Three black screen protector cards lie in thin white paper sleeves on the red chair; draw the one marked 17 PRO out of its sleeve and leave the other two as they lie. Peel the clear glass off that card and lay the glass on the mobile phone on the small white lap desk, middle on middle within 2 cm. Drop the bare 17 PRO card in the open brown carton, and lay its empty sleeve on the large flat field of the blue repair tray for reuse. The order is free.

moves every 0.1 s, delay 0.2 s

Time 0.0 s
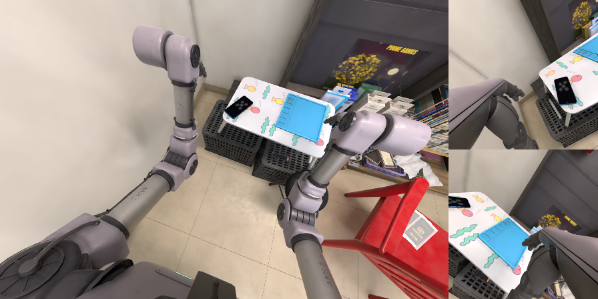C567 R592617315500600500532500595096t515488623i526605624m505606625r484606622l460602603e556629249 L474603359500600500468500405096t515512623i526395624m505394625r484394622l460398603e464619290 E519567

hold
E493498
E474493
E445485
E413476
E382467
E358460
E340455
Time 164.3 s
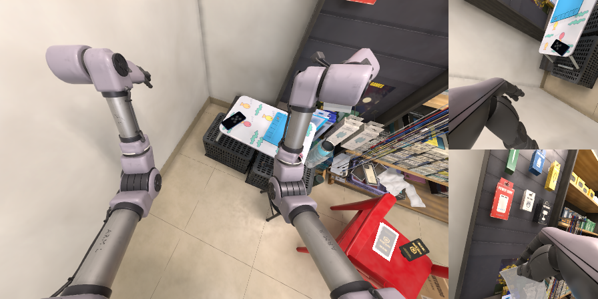C562 R584577359516578561577452541000t512541625i521552626m505543571r489540563l473538558e548620277 L415598356455585527439492421096t515512623i526395624m505394625r484394622l460398603e437612276 E497563

E412454
E433466
hold
hold
hold
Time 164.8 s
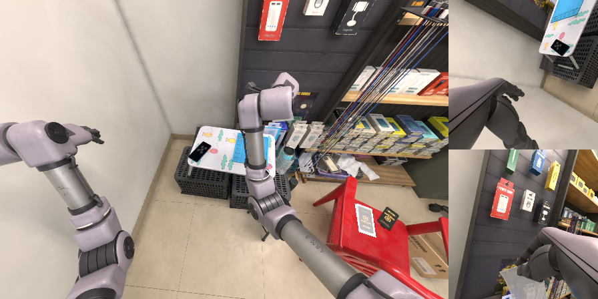C552 R536580377494578563558452565000t512541625i521552626m505543571r489540563l473538558e530623288 L379600316448585509470492405096t515512623i526395624m505394625r484394622l460398603e427615249 E477552

hold
hold
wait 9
R502516507498497503500
R503532513497494507500
R505542517496492509500
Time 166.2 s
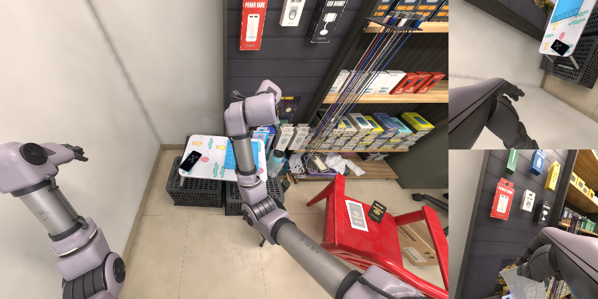C551 R531582379490578562556453568000t512541625i521552626m505543571r489540563l473538558e530624289 L376601311448585508473492404096t515512623i526395624m505394625r484394622l460398603e427615246 E475551

R505540516496492509500
R505540517495492509500
R504540517495492509500
R504540517496492509500
R505540516496492509500
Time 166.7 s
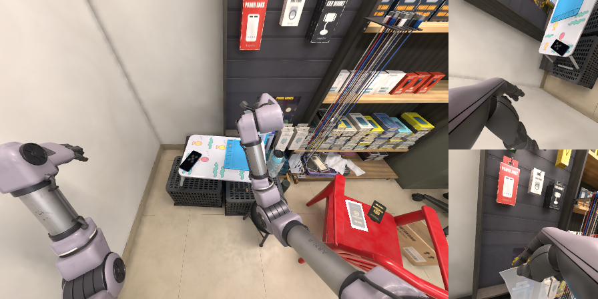C551 R532603387470580552552467579000t512541625i521552626m505543571r489540563l473538558e547633288 L376601311448585508473492404096t515512623i526395624m505394625r484394622l460398603e427615246 E475551

R505540516496493509500
R505540517496493509500
R504541518496492509500
R504541517496492509500
R504541517496492509500
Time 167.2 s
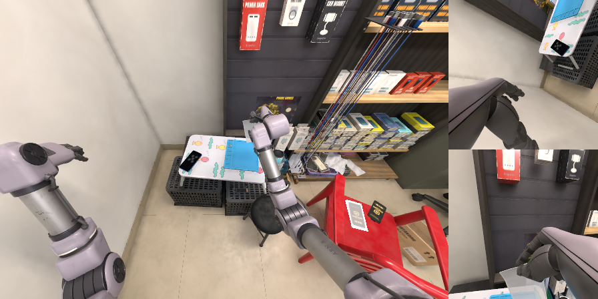C551 R534623395451577541544481588000t512541625i521552626m505543571r489540563l473538558e562636286 L376601311448585508473492404096t515512623i526395624m505394625r484394622l460398603e427615246 E475551

R504539516496493508500
R503525511498496505500
hold
hold
R500500500500500500500
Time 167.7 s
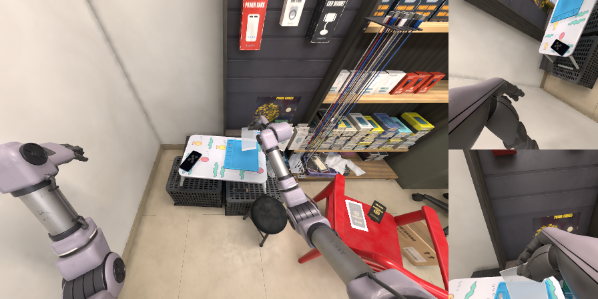C551 R535638401440573532537490592000t512541625i521552626m505543571r489540563l473538558e568635287 L376601311448585508473492404096t515512623i526395624m505394625r484394622l460398603e427615246 E475551

hold
R500500500
hold
hold
hold
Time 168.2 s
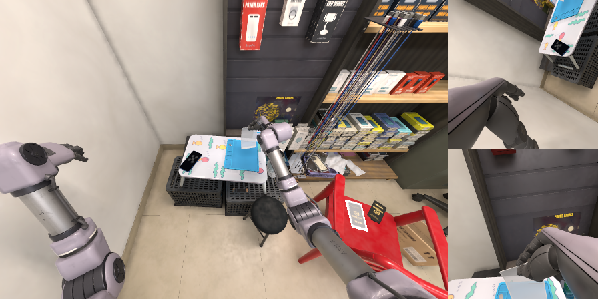C551 R535638401440573532537490592000t512541625i521552626m505543571r489540563l473538558e569635287 L376601311448585507473492404096t515512623i526395624m505394625r484394622l460398603e427615246 E475551

hold
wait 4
R500500502
R498502511500503500500
R496503521500507500500
R494503527500508500500
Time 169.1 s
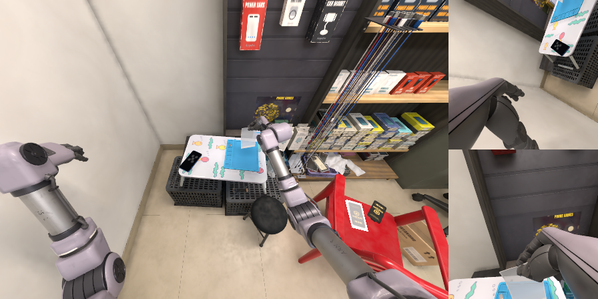C551 R535638402440573532537490592000t512541625i521552626m505543571r489540563l473538558e567635288 L376601311448585507473492404096t515512623i526395624m505394625r484394622l460398603e427615246 E475551

R495503527500509500500
R496505525500509500500
R496506522500509500500
R497510515
R498513507501503500500
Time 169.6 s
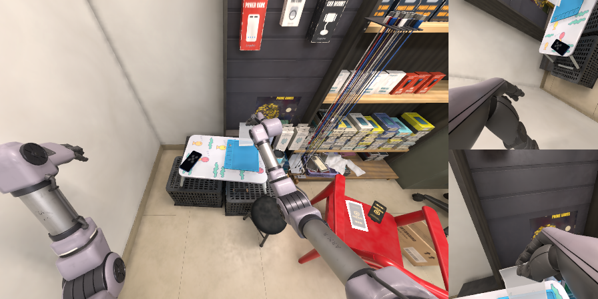C551 R533640415445573540550491586000t512541625i521552626m505543571r489540563l473538558e556626295 L376601311448585507473492404096t515512623i526395624m505394625r484394622l460398603e427615246 E475551

R499515498
R500514491
R500512486
R499511483
R498509481
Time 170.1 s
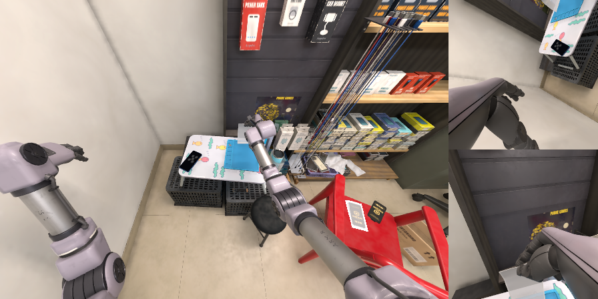C551 R532647415446573543554490584000t512541625i521552626m505543571r489540563l473538558e555629293 L376601311448585507473492404096t515512623i526395624m505394625r484394622l460398603e427615246 E475551

R498509481
R499509481
R499510481
R499514478
R499514478
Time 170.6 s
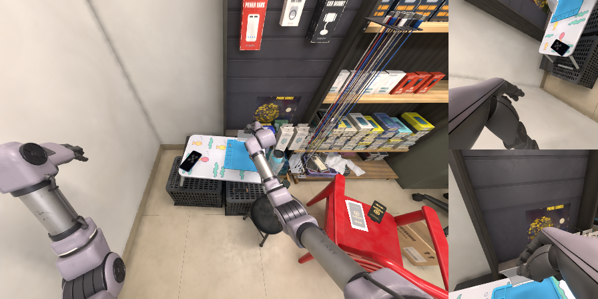C551 R531651406446573543554490584000t513541625i521552626m505543571r489540563l473538558e558637285 L376601311448585508473492404096t515512623i526395624m505394625r484394622l460398603e427615246 E475551

R499514479
R499513482
R499513483
R499514482
R499515482
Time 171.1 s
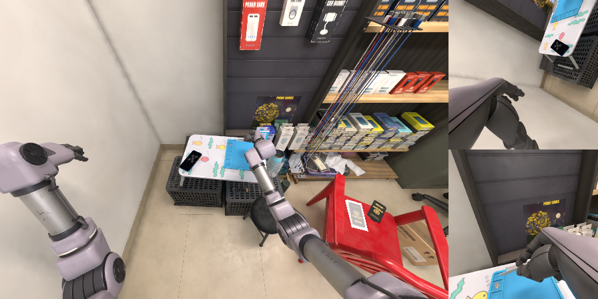C551 R531658395446573543554490584000t513541625i521552626m505543571r489540563l473538558e560644275 L376601311448585508473492404096t515512623i526395624m505394625r484394622l460398603e427615246 E475551

R499516484
R500516487501500500500
R500517488
R500517487502500499500
R500517487
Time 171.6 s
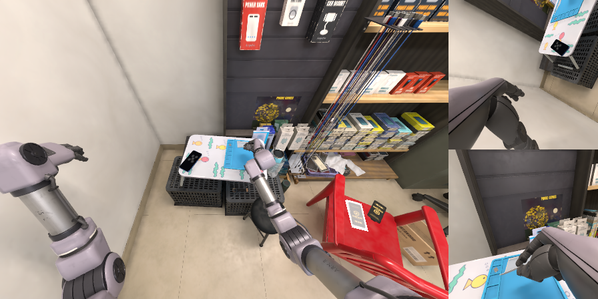C551 R531666388447572544554490583000t513541625i521552626m505543571r489540563l473538558e562649267 L376601311448585508473492404096t515512623i526395624m505394625r484394622l460398603e427615246 E475551

R500517488501500500500
R500515491501500500500
R500514493502500500500
R500514494
R500514494
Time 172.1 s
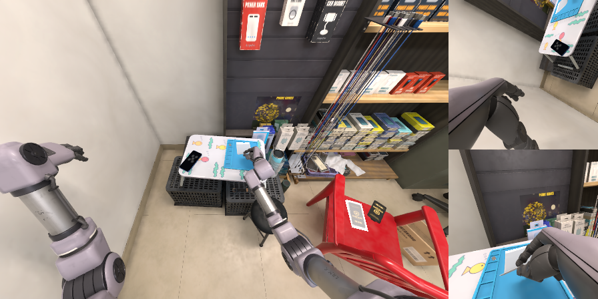C551 R531674382447572545554487583000t513541625i521552626m505543571r489540563l473538558e562652261 L376601311448585507473492404096t515512623i526395624m505394625r484394622l460398603e427615246 E475551

R500513495501500500500
R501513495
R501514495501500500500
R501513495
R500513496501500500500
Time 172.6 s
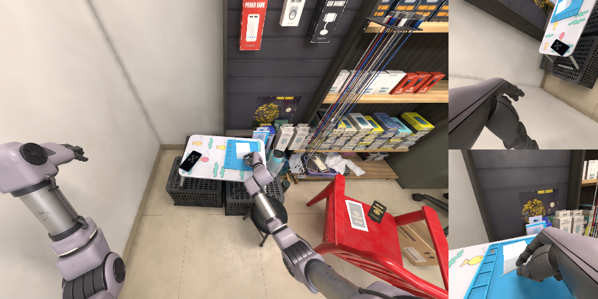C551 R531681380447571547554485583000t513541625i521552626m505543571r489540563l473538558e563653257 L376601311448585508473492404096t515512623i526395624m505394625r484394622l460398603e427615246 E475551

R500509497
hold
hold
hold
Rt503504499i500496499
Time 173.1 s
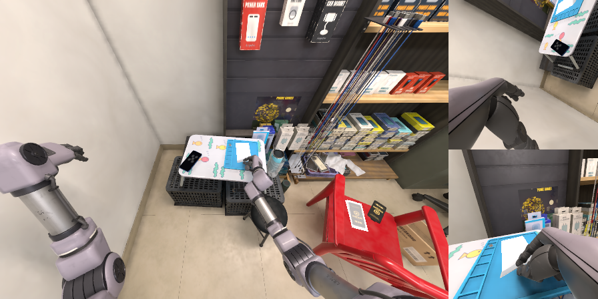C551 R531685378447570547554485583000t513541625i521552626m505543571r489540563l473538558e563653256 L376601311448585508473492404096t515512623i526395624m505394625r484394622l460398603e427615246 E475551

Rt502499500i500501500m500500501r500500501
Rt502494500i500506500m500500502r500500502l500500501
Rt502493499i501511501m500500503r500500503l500500502
Rt502494499i501514501m500500502r500500502
Ri501511500
Rt500499500i500503498
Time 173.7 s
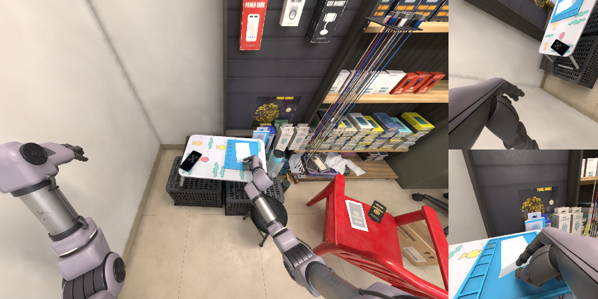C551 R531685378447570547554485583004t515534624i522561628m505543574r489540566l473538560e563653256 L376601311448585507473492404096t515512623i526395624m505394625r484394622l460398603e427615246 E475551

Ri500498498
Rt500498500i500499499
Rt500495500i500503500
hold
hold
R500500499t500498500i500502500
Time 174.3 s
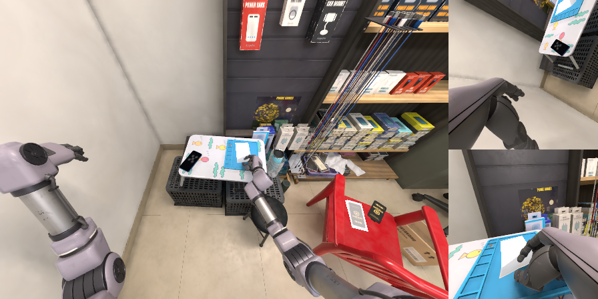C551 R531685378447570547554485583008t515530624i522563626m505543574r489540566l473538560e563653256 L376601311448585507473492404096t515512623i526395624m505394625r484394622l460398603e427615246 E475551

R499500497t500496500i500504500
R499500493t500497500i500503500
R499499488t500496500i500504500
R498498484t500498500i500502500
R498497483t500497500i500502500
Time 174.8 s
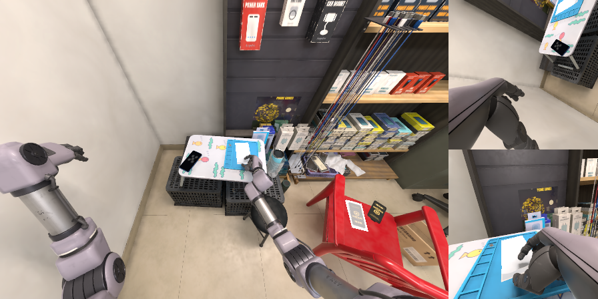C551 R531685376447570547554485583015t515525624i522568626m505543574r489540566l473538560e563654253 L376601311448585508473492404096t515512623i526395624m505394625r484394622l460398603e427615246 E475551

R498492484i500502500
R499481486t500498500
R498470488t500498500i500502500
R498462488
R498459489t500498500i500501500
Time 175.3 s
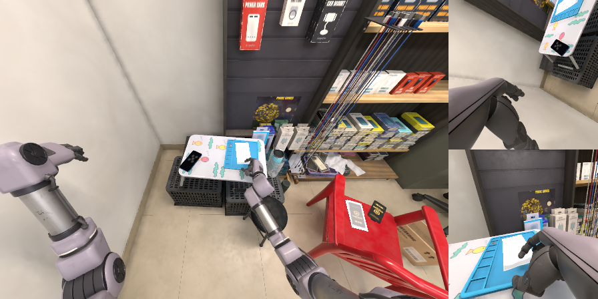C551 R530678368447570548554485583021t515522624i523571626m505543574r489540566l473538560e564656246 L376601311448585507473492404096t515512623i526395624m505394625r484394622l460398603e427615246 E475551

R499460489i500501500
R499459489i500501500
R499459489i500501500
R499468492
R499484496
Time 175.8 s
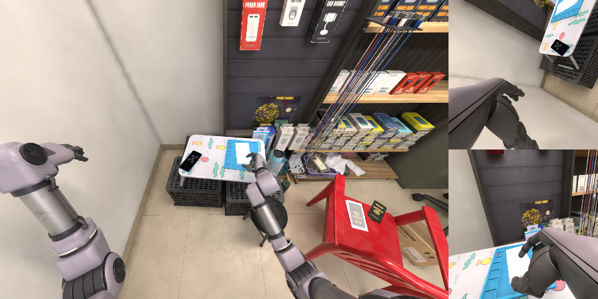C551 R529657362447570548554485583023t515520624i523573626m505543574r489540566l473538560e562656245 L376601311448585507473492404096t515512623i526395624m505394625r484394622l460398603e427615246 E475551

hold
hold
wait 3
Rt500496501i500505501m500500504
Rt500487502i501515502m500502521
Rt500477501i502522501m500523542
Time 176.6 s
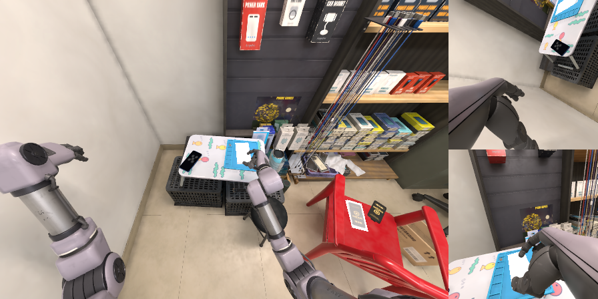C551 R529653361447570547554485583024t515520624i523574626m505543575r489540566l473538560e562656245 L376601311448585508473492404096t515512623i526395624m505394625r484394622l460398603e427615246 E475551

Rt501476498i502525497m500555543
Rt501482497m500552526
Rm500535507
Rm500516500
hold
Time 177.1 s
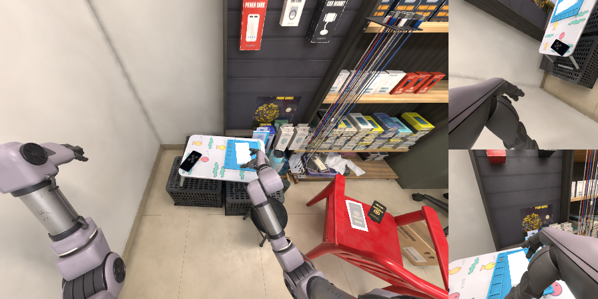C551 R529653361447570547554485583096t515489623i526601626m505598626r489540566l473538560e562656245 L376601311448585508473492404096t515512623i526395624m505394625r484394622l460398603e427615246 E475551

R500499503500499500500t500501500i500501499m500500499
R504498516497495504500m500500499
R508496530493492508500t500510503i500496501m500494501r500500499l500500499
R516491539490490510500t499505501i500503499m500498500r500500499l500500499
R520484539489490511500t499506500i500502498m500495500r500499500l500500501
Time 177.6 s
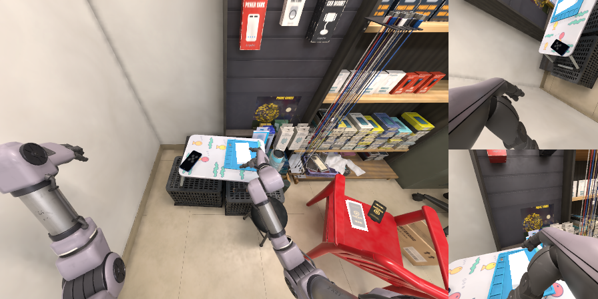C551 R529652365443570543551489585096t516490623i525599627m505604625r489540566l473538560e569654253 L376601311448585507473492404096t515512623i526395624m505394625r484394622l460398603e427615246 E475551

R524477534488491511500t500502499i500500498m500496499r500500501l500500501
R527471530487492512500t500503499i500495498m500495500
R530464526488493511500t500502499m500494500
R532459522489494511500t500505500i499494499m500494500
R532455516490495511500t500506500m500495500
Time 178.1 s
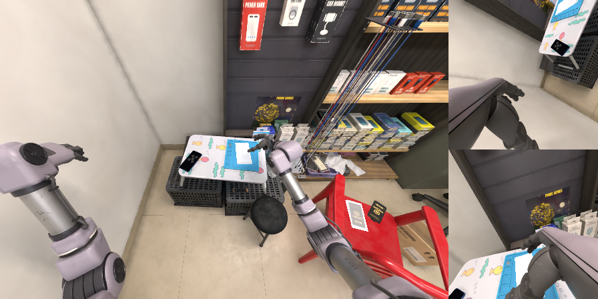C551 R541640382423562517535518592080t515498624i525592625m505595625r489540566l473538560e591638277 L376601311448585508473492404096t515512623i526395624m505394625r484394622l460398603e427615246 E475551

R531453511491496511500t500506500i499494500m500495500
R529452506493496510500t500506500i500495500m500495500
R526456503494497509500t500505500m500495500
R517470501496498506500t500508500i500496500r500500499l500500499
R507488500t501515499i499493500m500493499r500500497l500500497
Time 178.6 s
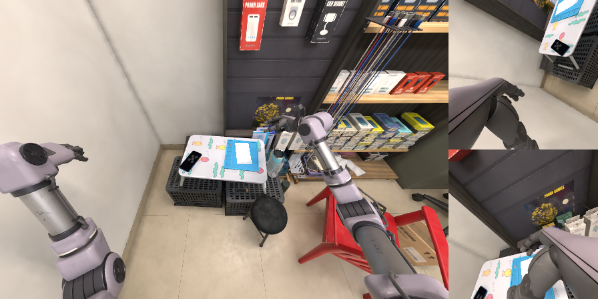C551 R554618387413549504524535591065t515506624i524585625m505587625r489540567l473538560e609617287 L376601311448585508473492404096t515512623i526395624m505394625r484394622l460398603e427615246 E475551

Rt500502500i500499500m500499500r500500499l500500499
Rt500495500i500503500r500500501l500500501
hold
R501500501
B498499500
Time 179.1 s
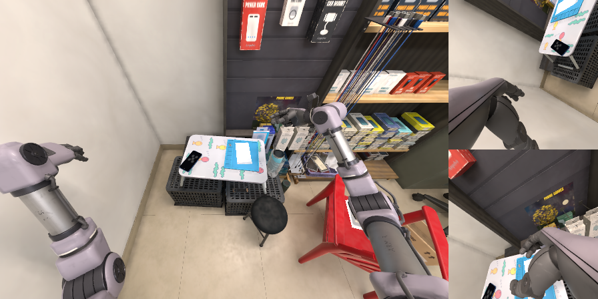C551 R557613387411546502522538590057t515511624i524583625m505584625r489540566l473538559e610614288 L376601311448585507473492404096t515512623i526395624m505394625r484394622l460398603e427615246 E475551

B494496502
B487492504
B480487507
B473483508
B467479510
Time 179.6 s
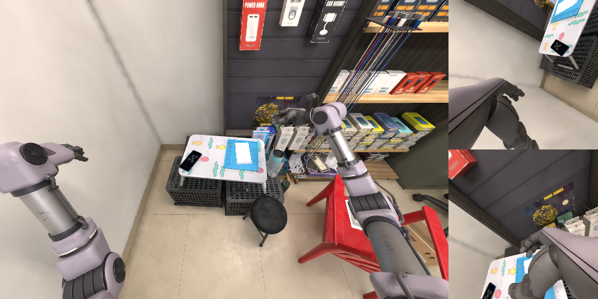C551 R557613387411546502521538590060t515509624i524584625m505584625r489540566l473538560e611614287 L376600312448585508473492404096t515512623i526395624m505394625r484394622l460398603e428615245 E475551

B461475512
B455471515
B452469516
B447466517
B443463518
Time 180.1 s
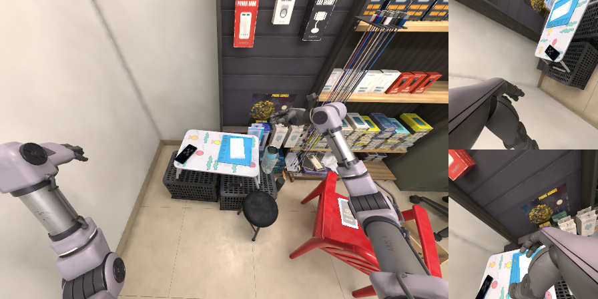C551 R557613387411546502522538590060t515509624i524584625m505584625r489540566l473538560e612614287 L376601311448585508473492404096t515512623i526395624m505394625r484394622l460398603e429615244 E475551

B440461519
B438460520
B438460520
B437460520
B437459520
